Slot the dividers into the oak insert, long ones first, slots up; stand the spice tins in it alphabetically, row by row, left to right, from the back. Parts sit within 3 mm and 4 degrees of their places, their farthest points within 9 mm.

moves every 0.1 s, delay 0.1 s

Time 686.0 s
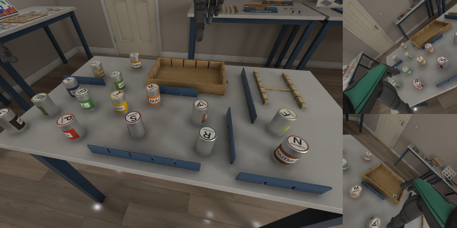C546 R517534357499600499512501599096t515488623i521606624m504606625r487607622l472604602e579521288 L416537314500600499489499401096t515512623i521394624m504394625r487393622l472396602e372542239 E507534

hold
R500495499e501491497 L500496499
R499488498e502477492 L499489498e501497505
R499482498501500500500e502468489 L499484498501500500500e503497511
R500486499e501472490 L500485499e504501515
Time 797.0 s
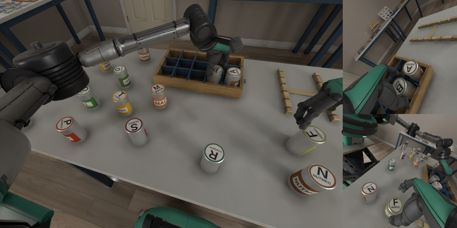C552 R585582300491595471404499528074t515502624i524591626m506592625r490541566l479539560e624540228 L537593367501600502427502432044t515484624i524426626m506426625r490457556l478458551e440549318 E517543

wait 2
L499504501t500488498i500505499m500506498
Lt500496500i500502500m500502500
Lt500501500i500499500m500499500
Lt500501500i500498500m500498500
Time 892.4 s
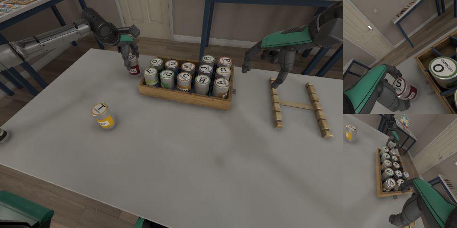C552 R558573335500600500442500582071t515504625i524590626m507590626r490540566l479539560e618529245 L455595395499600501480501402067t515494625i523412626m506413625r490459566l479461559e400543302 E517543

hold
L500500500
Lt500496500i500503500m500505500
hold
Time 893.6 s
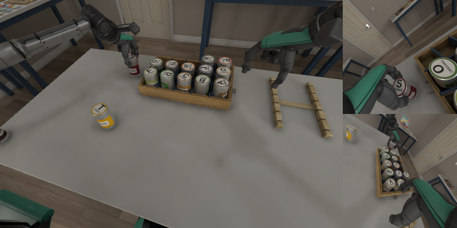C552 R558573335500600500442500582071t515504625i524590626m507590626r490540566l479539560e618529246 L455594395499600500480500402047t515485625i523421626m506425626r490459566l478461560e400543302 E517543

Li500506500m500499500
Li500507500
Lt500498499i500502499
Lt501491499i500502499m500503499r500500499l501500499
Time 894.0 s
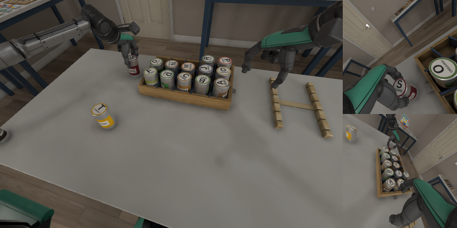C552 R558573335500600500442500582071t515504625i524590626m507590626r490540566l479539560e618529246 L455594395499600500480500402047t515487625i524426626m506424626r490459566l478461560e400543302 E517543

Lt501485498i500504498m500506498r500500497l501500497
Lt501484498i499508499m500507498
L500494500t501486498r500500497l500500497
L500486499t501486498i499509499m500507499r500500497l500500498
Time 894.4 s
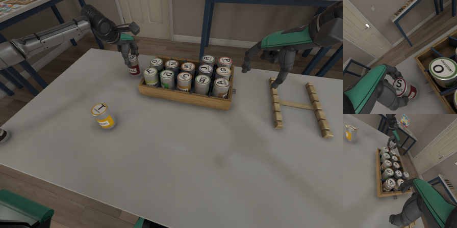C552 R558573335500600500442500582071t515504625i524590626m507590626r490540566l479539560e618529245 L455594395499600500480500402043t515484624i524425625m506426625r490459563l479460557e400542302 E517543

L505475499500498500500l500500498
L513464498500496500500r500500497l501499498e505488505
L522457498500494500500e511485510
L530456497500491500500r500499497l500499498e518485514
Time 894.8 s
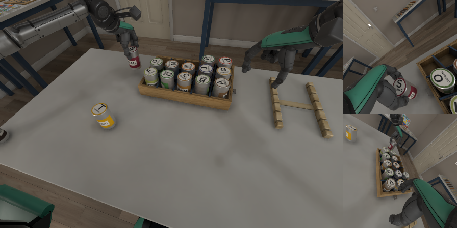C552 R558573335500600500442500582071t515504625i524590626m507590626r490540566l479539560e618529246 L460580395499600501485500401043t515484624i524426626m506426625r491459559l479460554e402538304 E517543

L538462496500489500500
L545471495500486500500
L550484495500485500500r499499498l500499498
L554492495500484500500
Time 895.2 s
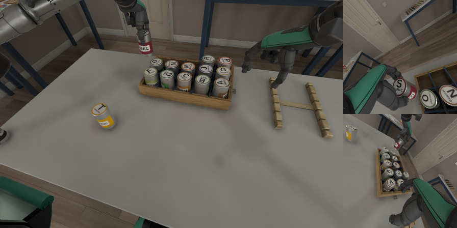C552 R558573335500600500442500582071t515504625i524590626m507590626r490540566l479539560e618529246 L478568393500600500505500400043t515484624i524426626m506426625r490458557l479459552e415534312 E517543

L555498495500483500500e551492519
L555499495500483500500
L554499495500484500500
L553499494500484500500
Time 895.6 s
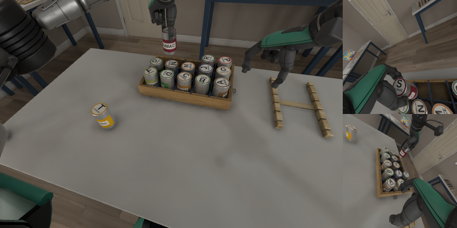C552 R558573335500600500442500582071t515504625i524590626m507590626r490540566l479539560e618529245 L501567391500600500529500404043t515484624i524426626m506426625r490458556l478458551e438531319 E517543

L546499495500486500500
L534499496500490500500
L520499497501494500500
L508499499
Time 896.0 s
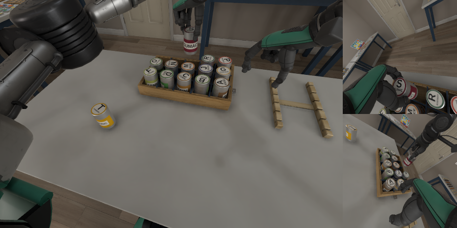C552 R557573335500600500442500582071t515504625i524590626m507590626r490540566l479539560e618529245 L516567389499600500544500410043t515484624i524426626m506426625r490458556l478458551e457530318 E517543

hold
L499500500
hold
L500504500
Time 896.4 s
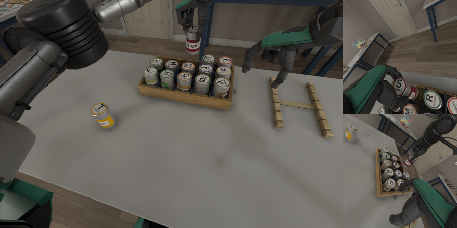C552 R558573335500600500442500582071t515504625i524590626m507590626r490540566l479539560e618529245 L517567389499600501544501410043t515484624i524426626m506426625r490458556l478458551e458530318 E517543

L500513500
L499526500499500501500e500508501
L499539500e499514501
L499542500e499518501
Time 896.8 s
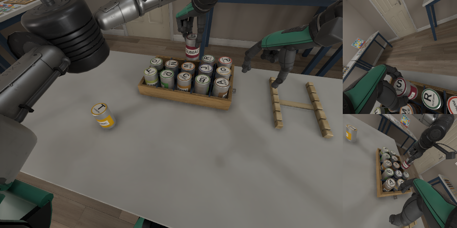C552 R558573335500600500442500582071t515504625i524590626m507590626r490540566l479539560e618529246 L517578389498600500544501410043t515484624i524426626m506426625r490458556l478458551e457534318 E517543

L499540499e499518501
L499529499500500500500
L499520499
L499510500
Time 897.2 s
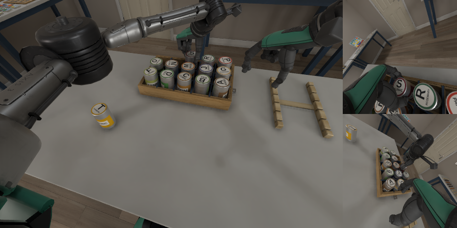C552 R558573335500600500442500582071t515504625i524590626m507590626r490540566l479539560e618529245 L516591389498600499544500410043t515484624i524426626m506426625r490458556l478458551e457540318 E517543

hold
hold
L501502500
L502503500501500501500
L502503500
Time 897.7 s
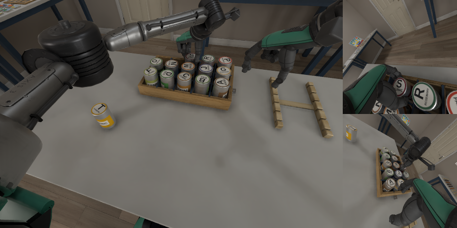C552 R558573335500600500442500582071t515504625i524590626m507590626r490540566l479539560e618529246 L516592389498600500544501410043t515484624i524426625m506427625r490458556l478458551e457541318 E517543

hold
hold
Lt502489499i499506499m500505498r500499500
L501504500t501496500i500502500m500502500
Lt500501500i500499500m500499500r500501500
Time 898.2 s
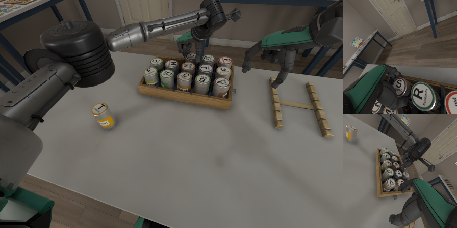C552 R558573335500600500442500582071t515504625i524590626m507590626r490540566l479539560e618529246 L517593389497600501545502410044t515485624i524426626m506426625r490457556l478458551e458541318 E517543

Lt500501500r500501500
L500502500t500502500i500498500m500498500
L500499500t500502500i500497500m500498500
L500491499t500505500i500493500m500492500r500500501l500501501
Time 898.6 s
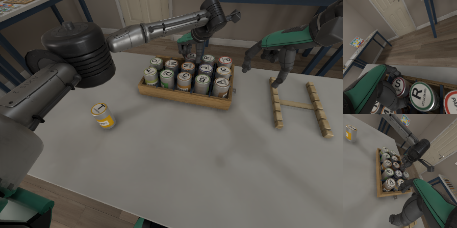C552 R557573335500600500442500582071t515504625i524590626m507590626r490540566l479539560e618529245 L517594389497600500544501410049t515487624i524423626m506424625r490458556l478458551e458541318 E517543

L499483499t500510500i500489500m500488500r500502503
L496476497500501499500t500511500i500487500m500487500r500501506l500502505
L491474493500504499500t500507500r500501504l500501504
L481481485501509498500r500500503l501502504
